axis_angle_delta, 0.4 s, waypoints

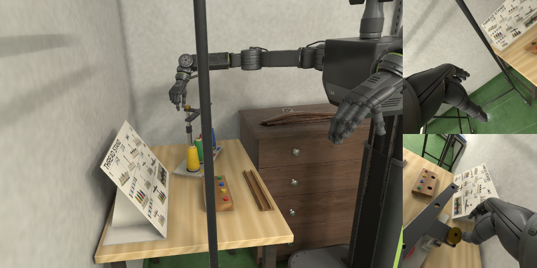R 657 -355 271, 0 0 -100, 56 83 0, 19, tips 11 20 104, 13 65 105, 5 36 62, -8 34 55, -18 33 50. L 371 424 396, 0 0 -100, -100 0 0, 81, tips 13 10 103, 18 -89 104, 3 -89 105, -11 -90 102, -24 -88 86. Base. Camera 726 893 605, -11 -93 -35, -99 14 -6

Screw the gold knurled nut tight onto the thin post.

right position: -2.4 -0.1 -0.1; rotation: 0.05 0.27 -0.96 0.1; gripper: 3.4; thumb: 0.5 -1.5 0.1; index: 0.0 0.0 0.0; middle: 0.0 0.0 -0.1; ring: 0.0 0.0 0.0; little: 0.0 0.0 0.0
left position: -0.2 -0.3 0.2; rotation: 0.99 -0.11 0.01 0.1
base: 0.0 0.0 -0.1
